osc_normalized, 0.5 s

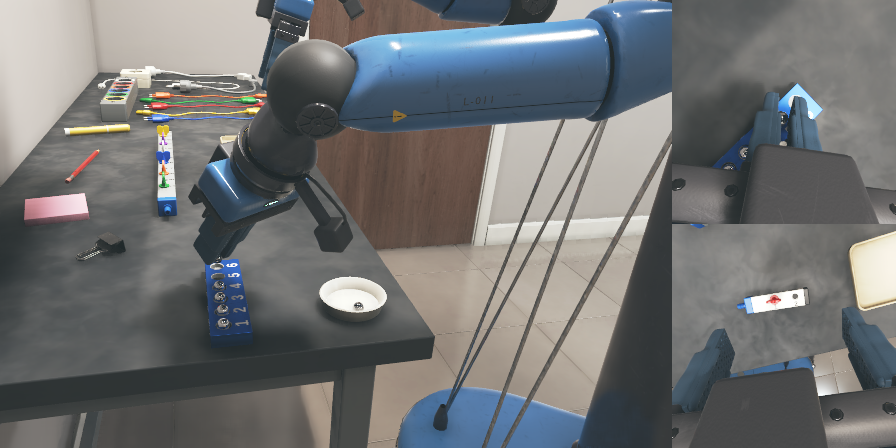R 485 -214 915, 27 2 -96, 7 -100 0, 94. L 539 102 792, 41 -42 -81, -71 -70 1, 11. Camera 478 622 1049, -11 -91 -40, -99 10 6

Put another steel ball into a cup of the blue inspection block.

[0.001, 0.000, 0.000, 0.000, 0.000, 0.000, -1.00, 0.001, -0.004, -0.086, 0.000, 0.000, 0.000, 0.82]
